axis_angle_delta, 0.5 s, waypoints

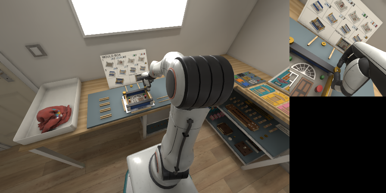R 615 -96 83, -1 0 -100, 100 -2 -1, 8, tips 24 46 154, 25 86 157, 9 64 89, -15 61 79, -31 60 72. Base. Camera 16 129 669, 64 -23 -74, -34 -94 0

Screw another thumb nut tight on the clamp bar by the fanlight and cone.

position: -0.2 0.0 -0.1; rotation: -0.04 0.01 -1.00 17.0; gripper: 0.0; thumb: 0.1 0.7 -0.3; index: 0.1 -0.7 -0.3; middle: 0.0 0.0 0.0; ring: 0.0 0.0 0.0; little: 0.1 -0.1 0.0
base: 0.0 0.0 0.0
